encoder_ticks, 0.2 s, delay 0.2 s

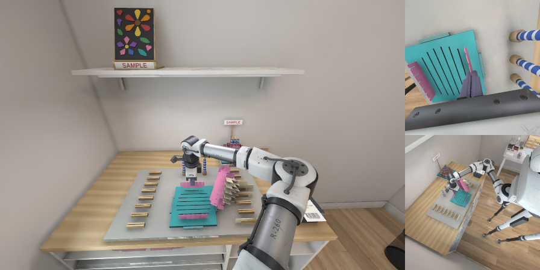R joints 49 102 -95 105 -80 82 -35, 734 29 84, 0 0 -100, 100 -1 0, 0. Torso joints 643. Base. Camera 260 -4 621, 87 -3 -49, -4 -100 0
2603,3204,962,3239,1139,2979,1648,0,643,0,0,2048

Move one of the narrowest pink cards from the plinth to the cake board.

2443,3210,963,3094,1160,3012,1666,0,643,0,0,2048
